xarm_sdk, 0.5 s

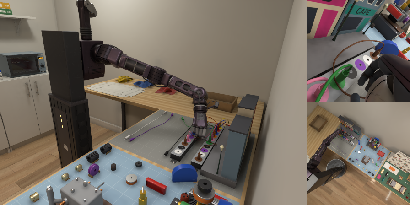R 125 -760 44, 3 -8 -100, -90 -44 0, 8, tips 15 25 91, 15 54 92, 6 36 62, -8 33 55, -18 33 48. Base. Camera -612 -1045 490, 74 58 -35, 63 -78 3
arm.set_servo_cartesian([125.3, -760.2, 44.1, 179.8, -4.9, -63.8])
arm.set_gripper_position(82)
arm.move_thumb(14.8, 24.9, 90.9)
arm.move_index(14.5, 54.3, 91.7)
arm.move_middle(5.7, 36.2, 61.9)
arm.move_ring(-8.4, 33.4, 54.9)
arm.move_little(-18.3, 33.2, 48.0)
base.move(0.0, 0.0, 0.0)

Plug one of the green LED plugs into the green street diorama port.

arm.set_servo_cartesian([125.1, -763.3, 57.2, 180.0, -5.3, -63.3])
arm.set_gripper_position(80)
arm.move_thumb(14.8, 24.5, 90.8)
arm.move_index(14.6, 54.3, 91.7)
arm.move_middle(5.7, 36.5, 61.5)
arm.move_ring(-8.4, 33.4, 55.4)
arm.move_little(-18.3, 33.2, 49.0)
base.move(-0.1, 0.0, 0.0)
